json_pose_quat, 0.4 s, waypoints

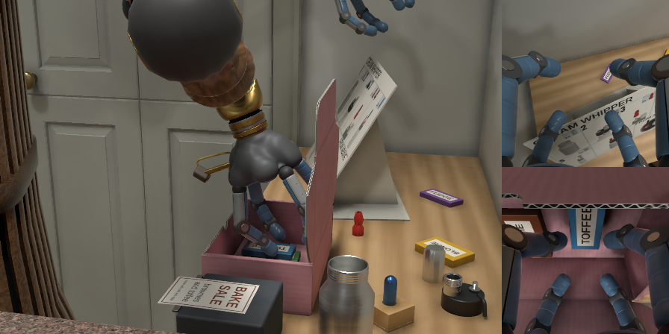R 423 -169 54, 35 -15 -93, 88 40 26, 69, tips 0 -44 179, 44 0 179, 0 44 178, -44 0 179. L 728 252 368, 57 -42 -71, -2 -87 49, 89, tips 0 55 179, 54 0 178, 0 -54 178, -54 0 178. Base. Camera 188 -1175 494, 15 94 -30, 99 -16 0
{"right": {"position": [0.423, -0.169, 0.054], "rotation": [0.189, 0.548, 0.814, 0.035], "gripper": 0.069, "thumb": [0.000, -0.044, 0.179], "index": [0.044, 0.000, 0.179], "middle": [0.000, 0.044, 0.178], "ring": [-0.044, 0.000, 0.179]}, "left": {"position": [0.728, 0.252, 0.368], "rotation": [0.246, 0.923, 0.064, 0.289], "gripper": 0.089, "thumb": [0.000, 0.055, 0.179], "index": [0.054, 0.000, 0.178], "middle": [0.000, -0.054, 0.178], "ring": [-0.054, 0.000, 0.178]}, "base": [0.000, 0.000, 0.000]}

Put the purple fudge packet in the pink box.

{"right": {"position": [0.419, -0.156, 0.130], "rotation": [0.189, 0.538, 0.820, 0.043], "gripper": 0.087, "thumb": [0.000, -0.056, 0.179], "index": [0.056, 0.000, 0.179], "middle": [0.000, 0.056, 0.178], "ring": [-0.056, 0.000, 0.179]}, "left": {"position": [0.757, 0.235, 0.352], "rotation": [0.230, 0.931, -0.053, 0.278], "gripper": 0.083, "thumb": [0.000, 0.052, 0.179], "index": [0.052, 0.000, 0.179], "middle": [0.000, -0.051, 0.179], "ring": [-0.051, 0.000, 0.179]}}
